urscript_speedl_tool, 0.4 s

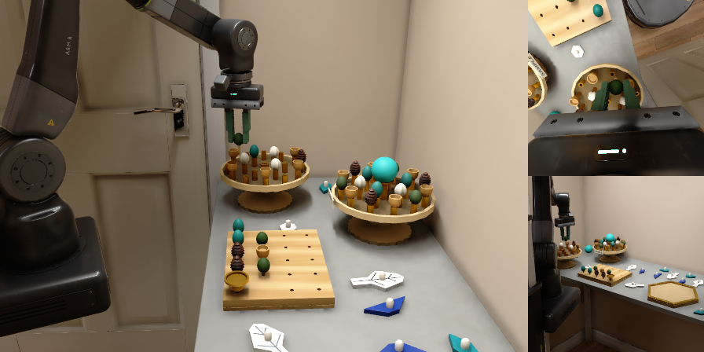R -62 349 1071, 0 100 0, -97 0 23, 24. Base. Camera 559, 0 39 92, 100 1 0

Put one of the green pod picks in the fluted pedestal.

speedl(in_tool([-0.161, 0.108, 0.021, 0.00, 0.00, 0.00]), a=5)
rq_move(209)
set_base([0.000, 0.000, 0.000])
